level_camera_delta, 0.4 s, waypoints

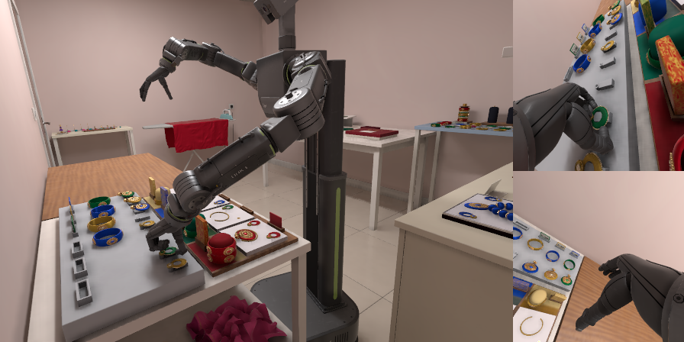R -384 3 1138, 0 100 0, -94 0 -34, 81, tips 13 -10 103, 18 89 104, 3 90 105, -11 90 102, -24 88 86. L -232 373 624, 0 100 0, 93 0 -36, 22, tips 14 -15 90, 14 -62 92, 6 -37 62, -8 -33 56, -18 -33 50. Base. Camera 378, -1 27 96, 100 5 0

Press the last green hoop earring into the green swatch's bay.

R500500500 L500492500499500500497t500497499i500503499m500500497r500500497l501499498 B500500500
